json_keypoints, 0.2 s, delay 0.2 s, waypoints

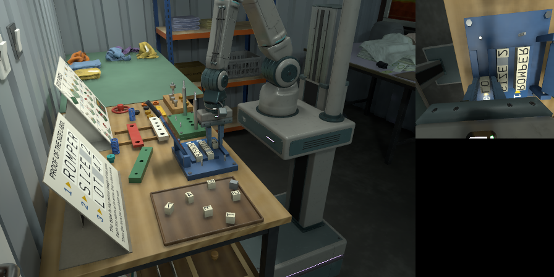R 360 73 46, 0 0 -100, 100 -5 0, 29. Base. Camera 760 981 569, -34 -82 -46, -92 39 -1
{"arm": {"points": [360.2, 72.9, 166.3, 336.0, 74.5, 46.3, 384.9, 72.2, 46.4]}, "base": [0.0, 0.0, 0.000]}

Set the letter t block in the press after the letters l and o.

{"arm": {"points": [363.3, 104.9, 196.3, 338.4, 106.3, 76.4, 387.2, 103.4, 76.2]}}
